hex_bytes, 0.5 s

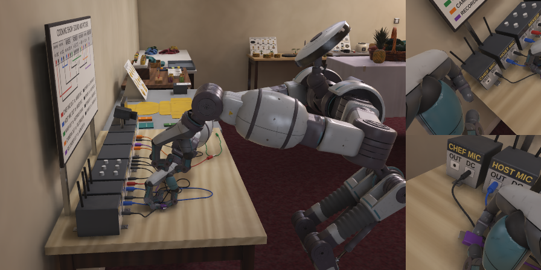R -145 704 1356, 10 94 -32, -94 -1 -33, 3, tips 24 40 132, 27 73 134, 9 54 88. L -91 470 1130, 0 100 0, 96 0 -29, 6, tips 24 -39 133, 26 -77 135, 9 -55 92. Base. Camera 702, 0 30 95, 100 0 0

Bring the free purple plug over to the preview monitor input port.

8577FC6F9800800800FFF7EF7B68337E984883C8017FB7B4800800800800800800F21800800800800800800800800800800800800
